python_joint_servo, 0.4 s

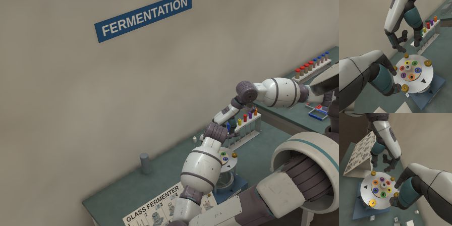R joints 70 42 -60 114 68 -67 4, 617 -28 291, 1 1 -100, 51 86 1, 19, tips 21 31 153, 22 86 154, 9 55 93. L joints 52 43 -46 129 37 -86 42, 579 100 266, 1 0 -100, -95 32 -1, 18, tips 21 -31 153, 23 -85 155, 9 -54 92. Torso joints 543. Base. Camera -386 929 1378, 70 -46 -55, -61 -78 -12
right.servo_j([1.226, 0.736, -1.053, 1.998, 1.182, -1.176, 0.075])
right.gripper.move(0.019)
right.move_thumb(0.021, 0.031, 0.153)
right.move_index(0.022, 0.086, 0.154)
right.move_middle(0.009, 0.055, 0.093)
left.servo_j([0.901, 0.752, -0.802, 2.248, 0.639, -1.507, 0.740])
left.gripper.move(0.018)
left.move_thumb(0.021, -0.031, 0.153)
left.move_index(0.023, -0.085, 0.155)
left.move_middle(0.009, -0.054, 0.092)
torso.move(0.543)
base.move(0.000, 0.000, 0.000)

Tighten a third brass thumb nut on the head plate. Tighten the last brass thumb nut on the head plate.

right.servo_j([1.253, 0.681, -1.058, 1.821, 1.438, -1.183, -0.382])
right.move_thumb(0.021, 0.030, 0.153)
left.servo_j([0.859, 0.705, -0.844, 2.283, 0.446, -1.671, 0.989])
left.move_index(0.022, -0.085, 0.155)
left.move_middle(0.009, -0.054, 0.093)
